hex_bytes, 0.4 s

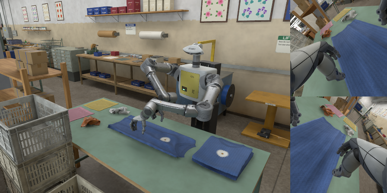R 91 711 1478, -1 100 1, -76 -1 65, 58, tips 13 14 134, 25 88 135, 7 88 135, -11 89 131. L -51 723 1315, -2 100 1, 76 2 -65, 59, tips 12 -13 134, 25 -89 135, 6 -88 135, -11 -89 131. Base. Camera 1600, 0 33 94, 100 1 0

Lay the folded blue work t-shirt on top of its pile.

8227FFA157D68098026EE80080080080080080080080080080080080081D8149A68008008006CA800800800800800800800800800800800800800800800
